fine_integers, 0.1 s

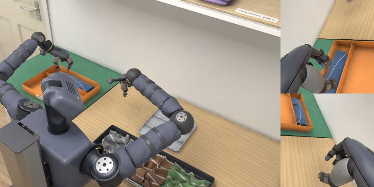R 509 68 216, 8 10 -99, 60 79 13, 18, tips 15 24 125, 15 70 126, 6 43 74, -10 40 66, -21 39 59. L 490 497 172, 3 -1 -100, -78 63 -3, 31, tips 15 -23 124, 23 -70 125, 6 -70 125, -10 -40 66, -21 -39 60. Camera -437 -707 1183, 64 45 -62, 61 -79 5
50934,6817,21575,9944,29249,1869,1751,1463,2400,12461,1537,6960,12551,636,4343,7413,-958,4031,6602,-2131,3860,5909,49006,49712,17250,-13459,28138,-318,3122,1473,-2343,12428,2329,-6953,12499,649,-6979,12549,-1002,-4046,6582,-2134,-3896,5968

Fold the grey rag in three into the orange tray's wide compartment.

49886,3425,21366,9800,29472,1279,1713,1478,2395,12459,1440,6948,12549,630,4349,7394,-961,4046,6607,-2084,3865,5826,47002,45261,18152,-13208,28444,-75,3147,1484,-2320,12431,2328,-6966,12500,647,-6986,12476,-1031,-4047,6505,-2154,-3904,5958
